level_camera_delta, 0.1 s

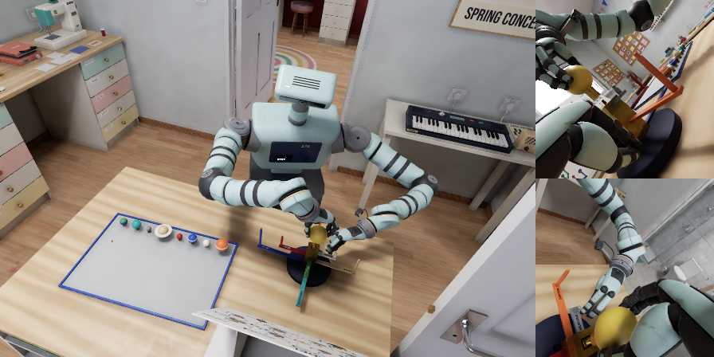R 188 715 575, 0 100 1, 98 0 18, 42, tips 12 12 104, 20 67 105, 5 67 105. L 255 843 610, -49 84 -24, 75 55 37, 0, tips 13 -35 104, 20 -41 105, 5 -42 105. Base. Camera 888, 4 67 74, 100 -7 0

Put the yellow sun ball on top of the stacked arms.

R500503501500500500485t501520496i499490499m500489497 L500500500t500496499i499501500m500502500 B500500500
